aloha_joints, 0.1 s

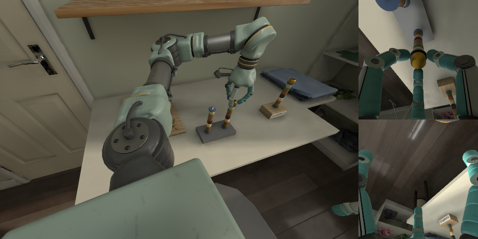R joints 116 18 -103 101 -96 98 138, 451 -34 227, 0 0 -100, 0 100 0, 142, tips 0 -82 147, 71 41 147, -71 41 147. L joints 100 68 -85 104 -129 128 83, 440 409 196, 0 0 -100, -4 100 0, 32, tips 0 24 146, 21 -12 146, -21 -12 146. Torso joints 256. Base. Head 67 46. Camera 56 77 553, 26 64 -72, 92 -38 0
[1.740, 1.190, -1.486, 1.815, -2.256, 2.241, 1.448, 0.22, 0.000, 0.024, 0.146, 0.021, -0.012, 0.146, -0.021, -0.012, 0.146, 2.033, 0.311, -1.799, 1.757, -1.673, 1.708, 2.413, 1.00, 0.000, -0.082, 0.147, 0.071, 0.041, 0.147, -0.071, 0.041, 0.147, 0.256, 0.000, 0.000, 0.000, 1.177, 0.799]

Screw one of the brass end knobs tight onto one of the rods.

[1.668, 1.186, -1.387, 1.815, -2.314, 2.307, 2.116, 0.22, 0.000, 0.023, 0.146, 0.021, -0.012, 0.146, -0.021, -0.012, 0.146, 2.035, 0.311, -1.798, 1.756, -1.671, 1.709, 2.412, 1.00, 0.000, -0.082, 0.147, 0.071, 0.041, 0.147, -0.071, 0.041, 0.147, 0.255, 0.000, 0.000, 0.000, 1.175, 0.799]
